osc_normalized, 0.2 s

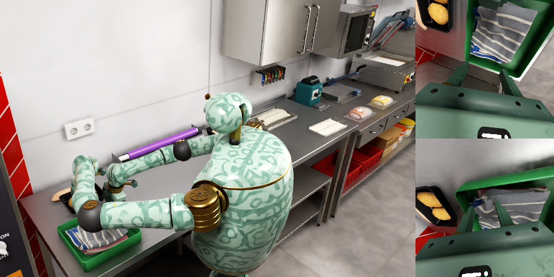R 563 10 88, 27 3 -96, -89 40 -23, 46. L 576 153 207, 26 -3 -97, -88 40 -25, 70. Base. Camera -271 948 1105, 33 -81 -48, -92 -39 3

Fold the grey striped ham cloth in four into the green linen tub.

[-0.003, 0.000, 0.000, 0.000, 0.000, 0.000, 0.17, 0.000, 0.000, 0.000, 0.000, 0.000, 0.000, -0.26, 0.000, 0.000, 0.000]
